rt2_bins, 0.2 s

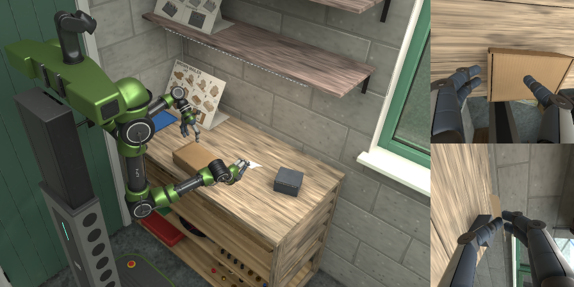R 574 -335 1037, 98 7 -21, 21 2 98, 0, tips 0 -6 145, 12 6 147, -12 8 146. L 600 47 992, -1 -14 -99, -8 -99 14, 73, tips 0 46 146, 12 -44 147, -12 -44 147. Camera -544 -1165 2274, 58 53 -62, 67 -74 0

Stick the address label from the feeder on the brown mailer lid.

0 114 163 133 128 131 115 255 128 128 128 128 128 128 128 128 128 128 128 128 128 128 128 146 128 123 128 128 134 128 128 134 128
